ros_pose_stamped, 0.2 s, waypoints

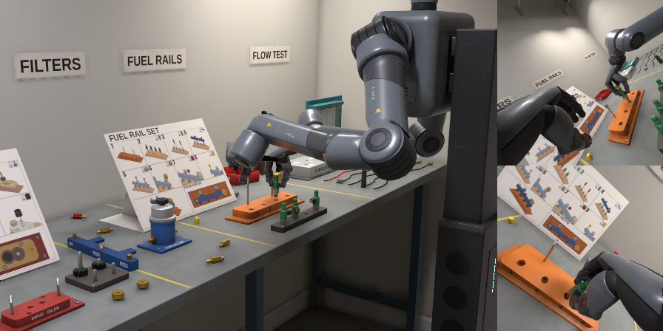R 505 -35 89, 1 -1 -100, 100 2 1, 22, tips 18 27 123, 25 66 125, 6 67 125, -14 43 55. L 430 244 181, 43 -38 -82, -61 55 -57, 32, tips 16 -22 124, 26 -71 125, 6 -71 125, -13 -40 67. Base. Camera -554 1482 544, 60 -77 -21, -79 -61 0
right_pose: {position: {x: 0.5053, y: -0.0346, z: 0.0892}, orientation: {x: 0.701, y: 0.713, z: 0.001, w: 0.007}}
right_gripper: {position: 0.0224}
right_thumb: {thumb_x: 0.0181, thumb_y: 0.0273, thumb_z: 0.1229}
right_index: {index_x: 0.0252, index_y: 0.0657, index_z: 0.1246}
right_middle: {middle_x: 0.0056, middle_y: 0.0668, middle_z: 0.1246}
right_ring: {ring_x: -0.0136, ring_y: 0.0428, ring_z: 0.0555}
left_pose: {position: {x: 0.4302, y: 0.2441, z: 0.1814}, orientation: {x: -0.389, y: 0.871, z: -0.274, w: 0.125}}
left_gripper: {position: 0.0319}
left_thumb: {thumb_x: 0.0165, thumb_y: -0.0225, thumb_z: 0.1239}
left_index: {index_x: 0.0257, index_y: -0.0706, index_z: 0.1249}
left_middle: {middle_x: 0.0056, middle_y: -0.0711, middle_z: 0.1247}
left_ring: {ring_x: -0.0131, ring_y: -0.0403, ring_z: 0.0668}
base: {forward: 0.0000, left: 0.0000, turn_left: 0.000}

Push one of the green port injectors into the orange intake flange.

right_pose: {position: {x: 0.5040, y: -0.0345, z: 0.0851}, orientation: {x: 0.685, y: 0.728, z: -0.004, w: 0.011}}
right_gripper: {position: 0.0071}
right_thumb: {thumb_x: 0.0221, thumb_y: 0.0596, thumb_z: 0.1098}
right_index: {index_x: 0.0242, index_y: 0.0475, index_z: 0.1184}
right_middle: {middle_x: 0.0056, middle_y: 0.0488, middle_z: 0.1165}
right_ring: {ring_x: -0.0136, ring_y: 0.0428, ring_z: 0.0554}
left_pose: {position: {x: 0.4301, y: 0.2439, z: 0.1815}, orientation: {x: -0.389, y: 0.871, z: -0.274, w: 0.125}}
left_gripper: {position: 0.0316}
left_thumb: {thumb_x: 0.0164, thumb_y: -0.0226, thumb_z: 0.1239}
left_index: {index_x: 0.0255, index_y: -0.0709, index_z: 0.1249}
left_middle: {middle_x: 0.0056, middle_y: -0.0711, middle_z: 0.1246}
left_ring: {ring_x: -0.0131, ring_y: -0.0401, ring_z: 0.0674}
